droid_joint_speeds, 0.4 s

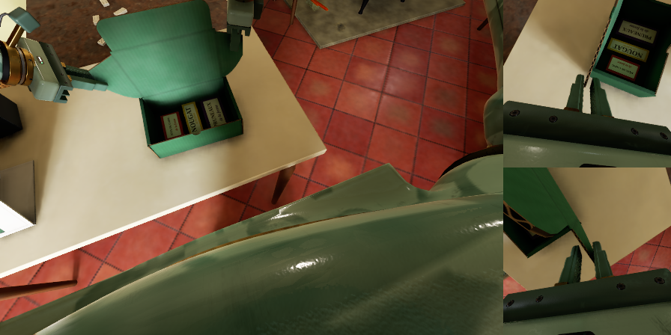R joints 109 33 -111 88 114 -74 5, 586 -163 191, 22 11 -97, 92 -36 17, 19. L joints 57 32 -37 81 104 -91 -30, 606 166 166, 25 -60 -76, -97 -17 -18, 12. Torso joints 317. Base. Camera 128 -21 548, 36 -14 -92, -38 -93 0

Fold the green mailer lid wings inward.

[0.13, -0.02, -0.18, 0.28, -0.21, 0.14, 1.29, 0.86, -0.38, 0.20, 0.01, 0.77, -0.79, 0.49, 1.10, 0.94, 0.000, 0.000, 0.000, 0.000]
